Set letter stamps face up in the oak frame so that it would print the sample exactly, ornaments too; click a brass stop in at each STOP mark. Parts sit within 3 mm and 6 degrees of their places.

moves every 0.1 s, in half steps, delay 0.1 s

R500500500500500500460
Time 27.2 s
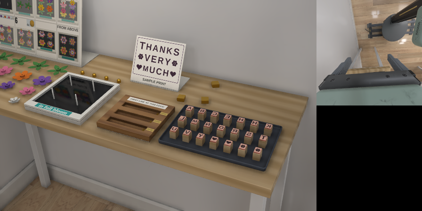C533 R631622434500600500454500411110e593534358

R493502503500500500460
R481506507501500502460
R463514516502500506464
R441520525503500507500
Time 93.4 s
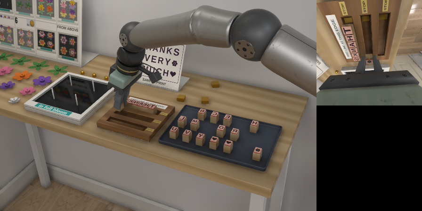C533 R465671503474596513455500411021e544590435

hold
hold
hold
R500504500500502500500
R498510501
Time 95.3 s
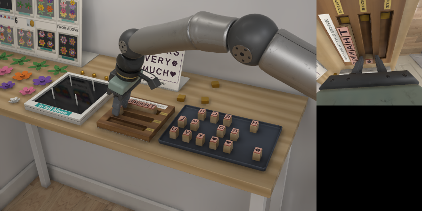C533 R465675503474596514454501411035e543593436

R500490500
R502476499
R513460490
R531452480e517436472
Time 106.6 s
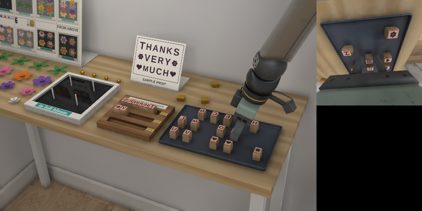C533 R545677471474596513456500410035e589544425

hold
hold
hold
hold
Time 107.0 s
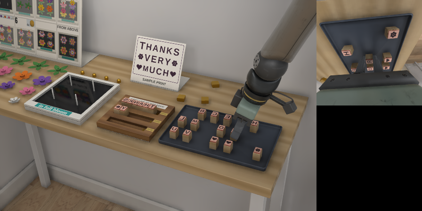C533 R545677471473595513456500410021e589544426

hold
R500488500
R500474500
R491454504
R478442509e492484452
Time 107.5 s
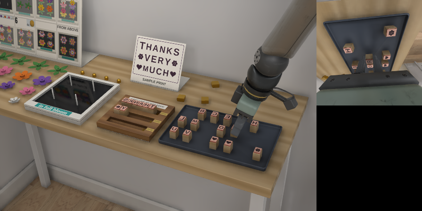C533 R545673471473595513456500410021e590543423

R448456520e470500473
R418482532
R406498539499502498500
R405498537
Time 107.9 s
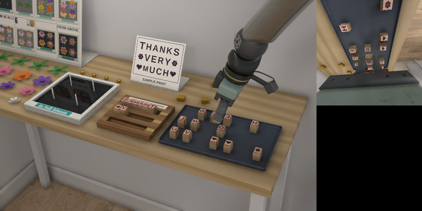C533 R534665476474596513456500410021e584543418

R404500535
R405500537
R405500537
R405500537501502502500
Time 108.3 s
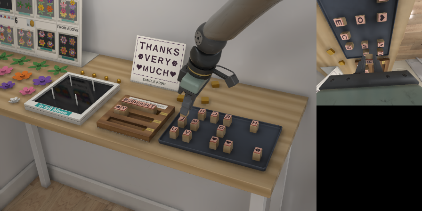C533 R512665484475596513455500411021e570551421

R405500537
R405500537
R407500538
R410502535
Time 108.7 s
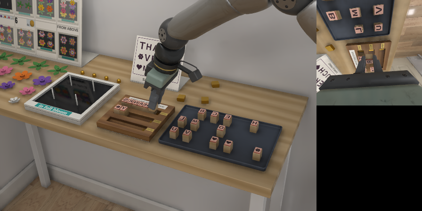C533 R488665493474596513454500411021e557563426

R427516526
R448528520
R473528513
R491522504
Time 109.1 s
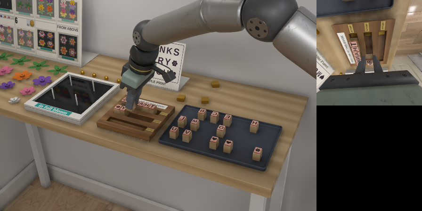C533 R474669498474596513455500411021e548578431

R500512500
R502506499
hold
R500500500
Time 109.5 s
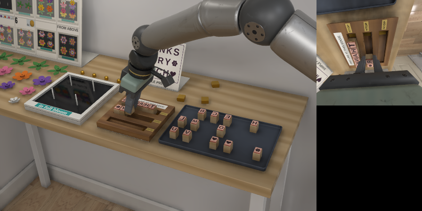C533 R473672499474596513454500411021e547580432

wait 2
R500504500
R500510500500502500500
R500514500
R498514501
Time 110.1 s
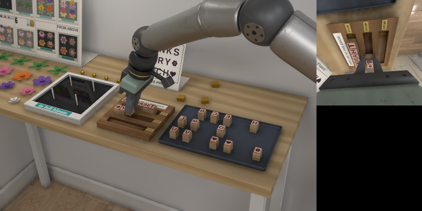C533 R473673499474596514454500411021e547581432

R498510501
R498508501
R498504501
hold
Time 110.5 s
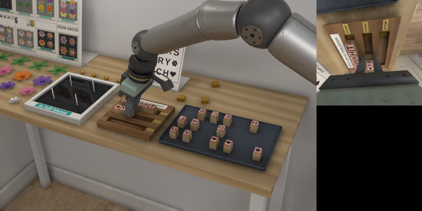C533 R473675499474596514454500411021e546582432

hold
R500500500
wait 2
R500500500500500500514
hold
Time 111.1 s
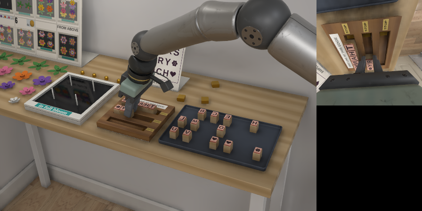C533 R473675499474596514454500411021e546582432

hold
hold
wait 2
R500488500
R503476501
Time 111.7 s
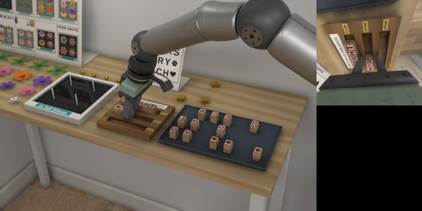C533 R473675499474596514454500411035e546582432

R520460496e511468485
R540452493
R568464487500498500500
R591488486
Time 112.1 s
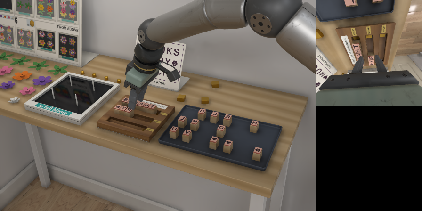C533 R479666498474595514454500411035e549575429

R599498483
R600500482
R600500482
R600500482
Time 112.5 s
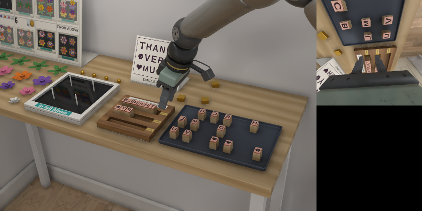C533 R501666494474595514454500411035e561561427

R599500483500498500500
R600500482
R600500482
R597502484499498498500
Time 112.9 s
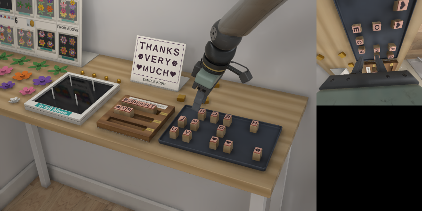C533 R524666490473595514455500411035e575550426

R583508487
R565514490
R538516494
R518516495e498504505
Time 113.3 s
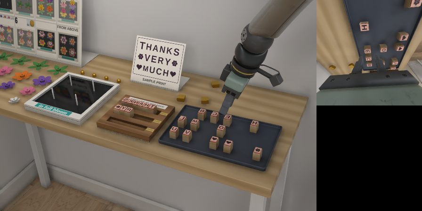C533 R541668488474596513456500410035e586545426

R504512499
R500506500
hold
hold
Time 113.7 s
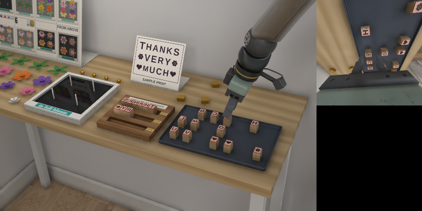C533 R542670487474596513456500410035e586546427

R500508500
R503516501
R503524501
R501528502
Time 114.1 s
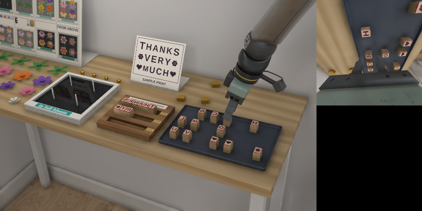C533 R542672488474596513456500410035e585547428

R501524502
R501514502
R500508500
hold
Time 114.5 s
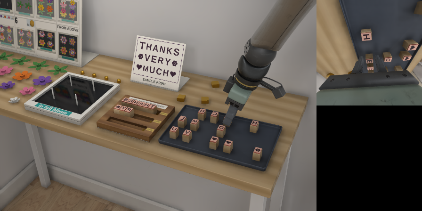C533 R542677488474596513456500410035e585549432

hold
R502498499500500500465
hold
R500500500
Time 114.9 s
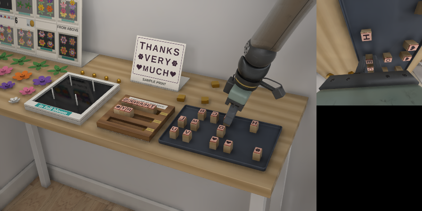C533 R542677488474596513456500410021e585549432

hold
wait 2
R500488500
R498474501
R489452500
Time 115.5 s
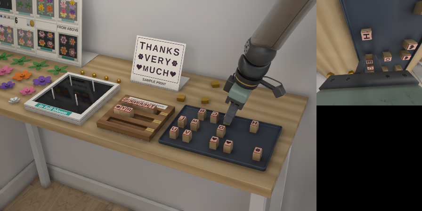C533 R542675488474596513456500410021e585548431

R475440503
R443456507
R413484512
R401498515500502500500
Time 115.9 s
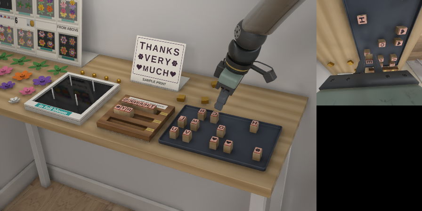C533 R533665489474596513456500410021e583546425

R401500515
R398500514
R396500514
R398500514
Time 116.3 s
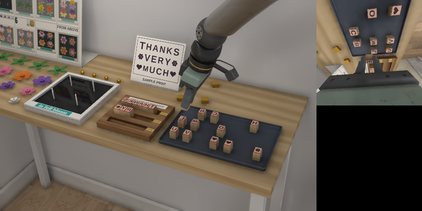C533 R510665492474596513455500411021e570553426

R400500513500502500500
R400500513e441556502
R403502514e444560505
R421516511e454556509
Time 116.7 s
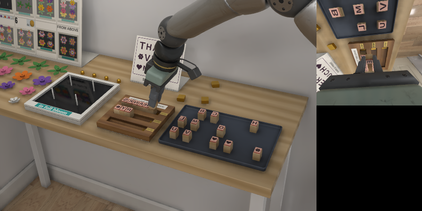C533 R488665495475596513454500411021e557565427

R445530508
R472530505
R492522501
R500510500
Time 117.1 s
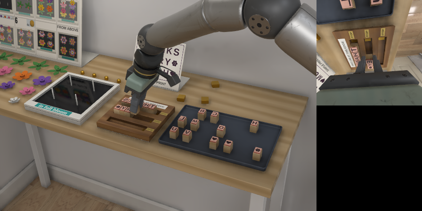C533 R477671496475596513454500411021e549576429

R501506502
hold
hold
hold
R500504500
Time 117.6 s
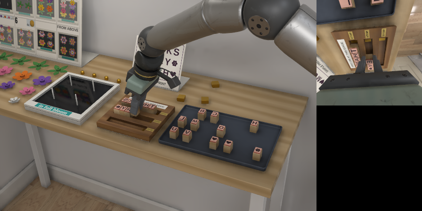C533 R477672497474596513454500411021e549576429

R500510500
R500514500
R500514500
R500510500
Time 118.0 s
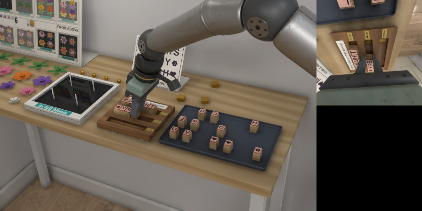C533 R477674497474596513454500411021e548577430

R498508501
R496502501
R497502503
hold
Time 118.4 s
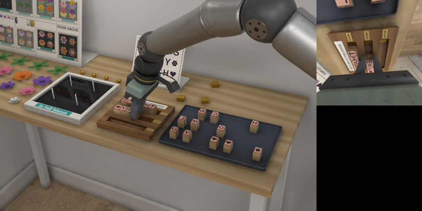C533 R477675497474596513454500411021e548578430

hold
R500500500500500500514
hold
hold
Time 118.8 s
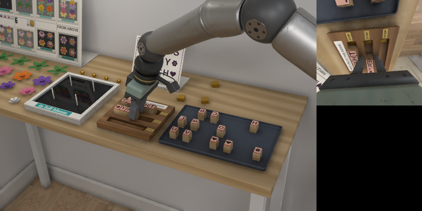C533 R477675497474596513454500411035e548579430

hold
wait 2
R500490500
R504478499
R513460490
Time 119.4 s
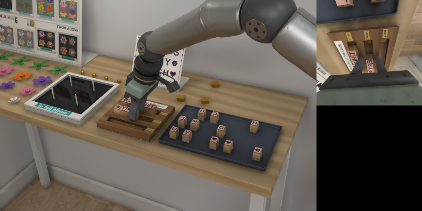C533 R477675497474596513454500411035e548578430

R528452478
R552464463
R570486449
R578496442500498500500
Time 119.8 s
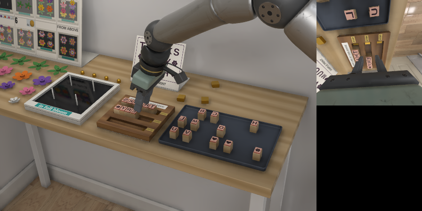C533 R484666492474596513454500411035e553568426

R578500442
R579500444
R575502445
R564508454
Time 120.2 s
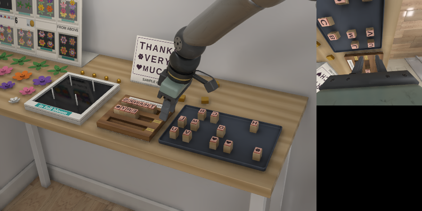C533 R501666479473595513455500411035e565554419

R550514463499498498500
R531518480
R512516491
R501512497
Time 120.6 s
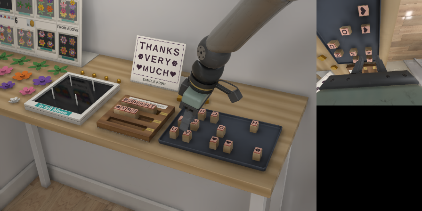C533 R513668471474596513456500410035e571548416

R500506500
hold
R500500500
hold
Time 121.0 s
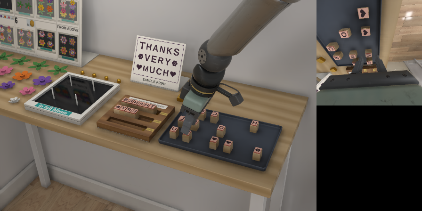C533 R513670471474596513456500410035e571549417

hold
R500508500
R500516500
R501524502
R501528502e490514513
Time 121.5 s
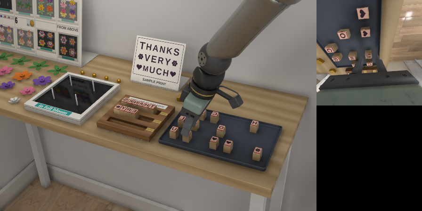C533 R513672471474596513456500410035e570550418

R501524502e491512510
R500514500e495506508
R500506500e498502505
hold
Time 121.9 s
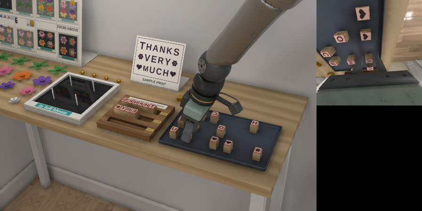C533 R513677471474596513456500410035e568552420

hold
R502500499499500503465
hold
R501500502500500500500
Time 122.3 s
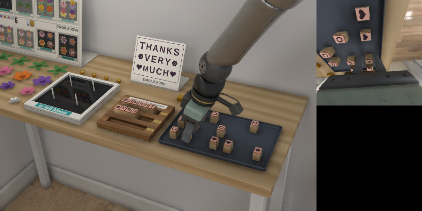C533 R513677471473595513456499410021e569552421

hold
hold
hold
R500490500
R500476500
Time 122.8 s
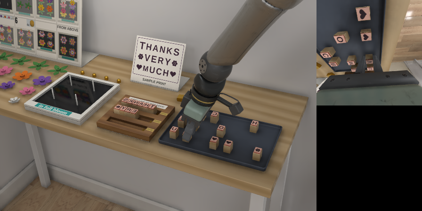C533 R513677471473596513456500410021e569552421

R495454504
R483442511
R458456529e482506486
R435478549500502500500
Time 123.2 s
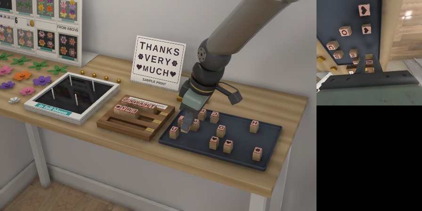C533 R511668472473595513456500410021e571549417

R424494557
R422498560
R422502558500502500500
R425504555
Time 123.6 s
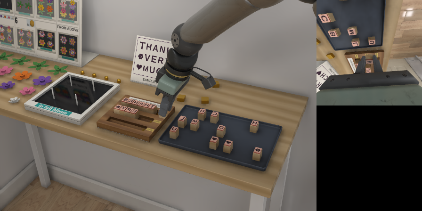C533 R496665484474596513455499411021e561558421

R441516542
R460530530
R480530514
R493520505
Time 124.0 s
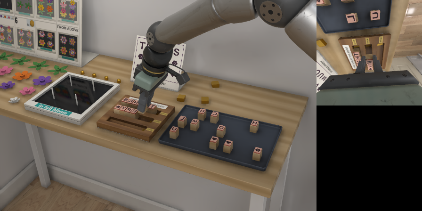C533 R482669494474596513454500411021e552571427

R500510500
R500506500
hold
hold
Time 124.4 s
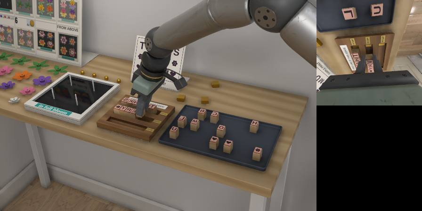C533 R481672494474596513454499411021e551573429

R502504499
R501510497
R499514498
R500514500
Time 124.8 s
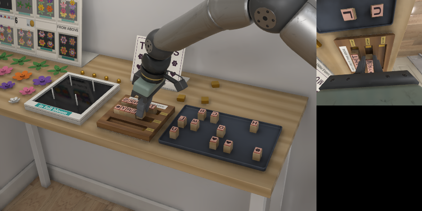C533 R482673494474596513454499411021e551573429

R501510502
R498506501
R496504501
R498504501502502499500
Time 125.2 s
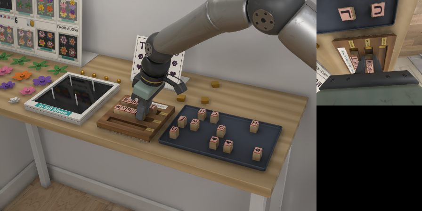C533 R481675494474596513454499411021e550574429

hold
R500500500500500500500
hold
hold
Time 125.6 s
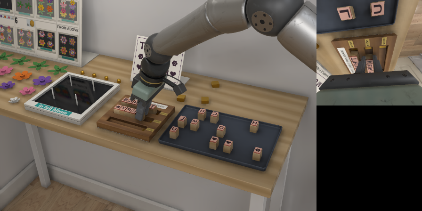C533 R481675495474596514454500411021e550574429

R500500500500500500514
hold
hold
hold
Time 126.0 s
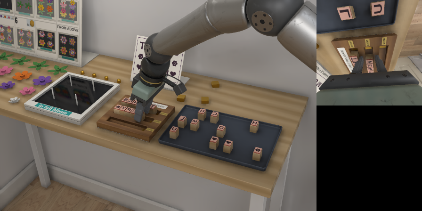C533 R481675495474596513454500411035e550574429

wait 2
R500488500
R504472499
R521458488
R541452473
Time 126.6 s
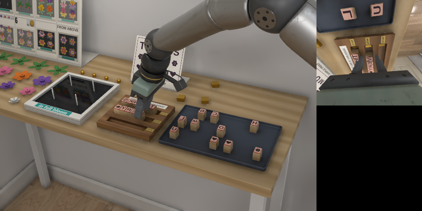C533 R482671494474596513454500411035e551573428

R564466460
R584490450500498500500
R590500446
R590500446
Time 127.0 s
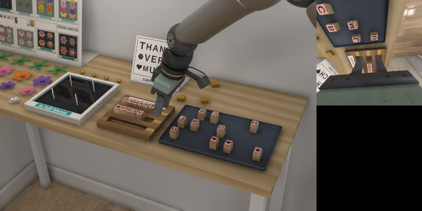C533 R498666485473595514455500411035e560559422

R590500444e554450468
R592500445e555454470
R590500446e559458475
R590502446e562462476
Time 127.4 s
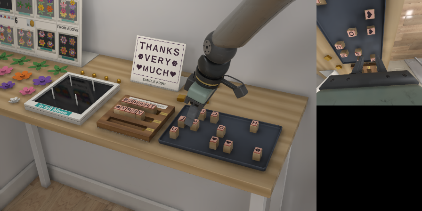C533 R518666472473595514455500411035e574547416

R590502446499498498500e562466476
R590500446e563468475
R590500446e565470473
R589502446e563474474
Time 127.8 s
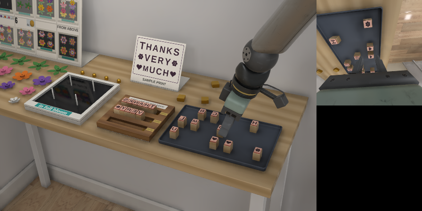C533 R538666460473595514455500411035e588539411

R578506453e552482480
R563512463e536490488
R538518477e514498503
R515520490e499504513
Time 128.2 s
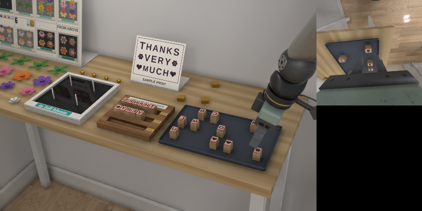C533 R553667451474595514455500411035e600535406

R506516498e494504513
R502506499500498500500e498502505
hold
hold
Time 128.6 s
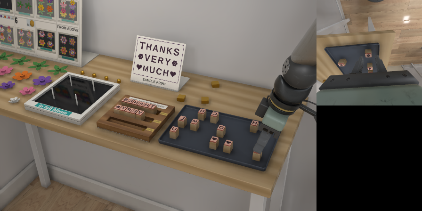C533 R555670450474596513456500410035e600535408

R501508502
R501516502
R501524502
R503528501
